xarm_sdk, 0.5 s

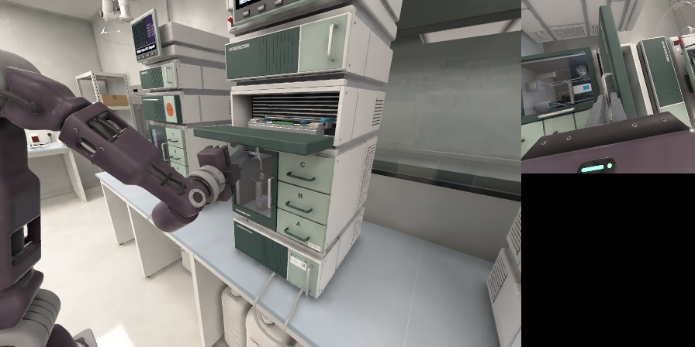R 552 -18 1304, 93 34 16, -18 0 98, 14. Camera 181 -400 1429, 72 61 -33, 65 -76 0
arm.set_servo_cartesian([552.4, -17.9, 1304.3, 80.5, 3.6, 109.5])
arm.set_gripper_position(106)

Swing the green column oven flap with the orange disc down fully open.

arm.set_servo_cartesian([483.8, -43.1, 1292.5, 88.6, 0.4, 109.9])
arm.set_gripper_position(414)
